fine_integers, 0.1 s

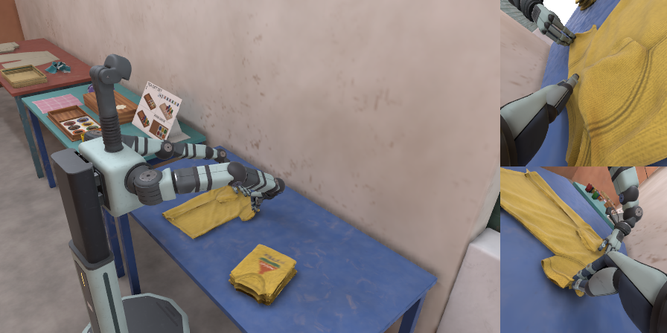R 563 -224 41, -10 6 -99, 9 99 5, 0, tips 13 33 105, 19 42 105, 3 40 106, -11 39 102. L 625 -8 -9, 1 -1 -100, -19 98 -1, 25, tips 46 -87 62, 22 -120 81, 4 -129 86, -15 -121 82. Base. Camera -481 -1304 1151, 59 63 -51, 74 -68 2
56325,-22448,4079,-1327,-30319,-883,0,1282,3345,10491,1851,4201,10549,318,4045,10577,-1077,3861,10176,62472,-788,-880,-2963,31219,-198,2472,4626,-8719,6231,2227,-12029,8121,414,-12874,8594,-1452,-12128,8163,0,0,0

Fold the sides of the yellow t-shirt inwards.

55943,-21165,6168,-1342,-30301,-604,0,1951,7423,7775,1384,1597,8946,455,2702,9785,-1070,3887,10212,62361,-680,-1106,-2986,31280,36,2221,4605,-8723,6237,2260,-11979,8137,396,-12285,9219,-1445,-12132,8157,1,4,0
